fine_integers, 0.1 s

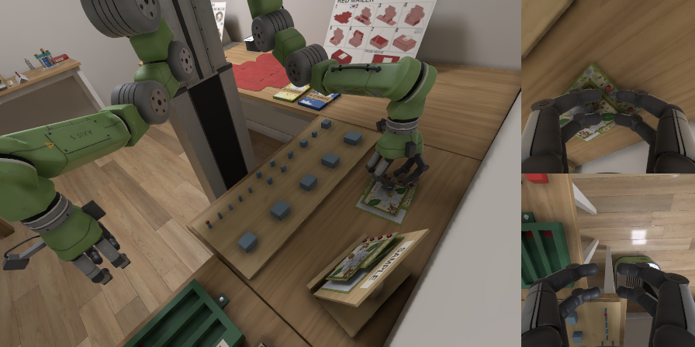R 300 -515 910, 0 4 -100, -100 -1 0, 22, tips 18 -19 131, 18 19 130, -18 19 131, -18 -19 130. L 592 67 812, 10 -7 -99, 61 79 0, 17, tips 19 17 131, 18 -16 131, -18 -16 130, -18 16 130. Base. Camera 731 -429 1312, -60 43 -67, 70 69 -18
29960,-51529,91021,-22097,21979,389,2223,1842,-1927,13074,1842,1896,13044,-1842,1943,13088,-1842,-1891,13025,59205,6719,81198,9752,28637,-553,1691,1870,1674,13070,1842,-1616,13077,-1842,-1617,13041,-1842,1626,13029,0,0,0

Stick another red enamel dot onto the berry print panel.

29991,-51520,91021,-22097,21978,393,2179,1842,-1995,13088,1842,1906,13036,-1842,1940,13013,-1842,-1889,13010,59221,6705,81194,9752,28640,-555,604,1870,1083,13070,1842,-1119,13076,-1842,-1120,13040,-1842,1129,13029,7,5,4
